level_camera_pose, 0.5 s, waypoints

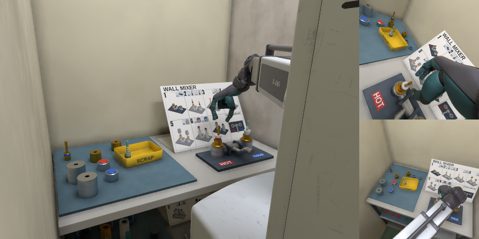R 167 260 931, 0 100 0, -83 0 56, 35, tips 15 23 122, 23 73 123, 6 73 123, -8 30 76, -18 31 67. Base. Camera 433, 1 28 96, 100 -2 0
R542565483500600500417500556035t500500500i500500500m500500500r500500500l500500500 B500500500

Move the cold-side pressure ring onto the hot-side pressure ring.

R573566499500600500417500556035i500499500r499501502l500501503
